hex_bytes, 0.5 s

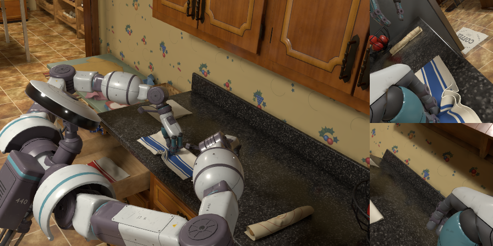R 209 878 1336, 17 94 31, 45 -35 82, 40, tips 21 28 153, 30 88 155, 6 88 155. L 8 1024 1643, 10 99 7, -61 1 79, 0, tips 23 -47 153, 32 -67 155, 9 -61 155. Base. Camera 1957, 3 47 88, 100 -6 0

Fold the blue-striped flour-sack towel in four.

800800800800800800A9B8008008008008008008008008007DD7FA6E0800800800FFF800800800800800800800800800800800800
